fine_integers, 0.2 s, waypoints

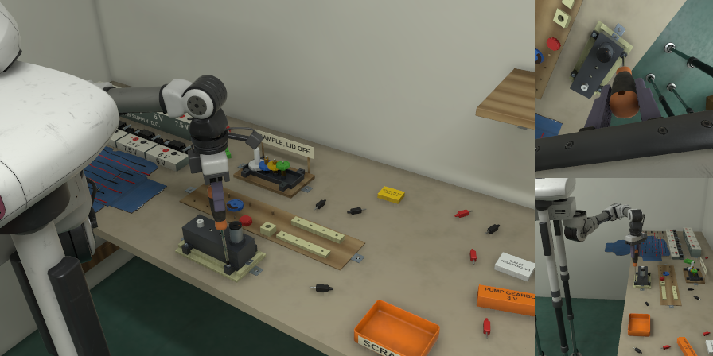R 568 -73 201, -1 0 -100, -76 -65 1, 31. Camera -229 -677 892, 72 44 -55, 49 -87 -6
56785,-7257,20082,28486,-13085,-76,3103

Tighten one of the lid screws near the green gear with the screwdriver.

56697,-7456,20982,30605,-6741,-52,2235
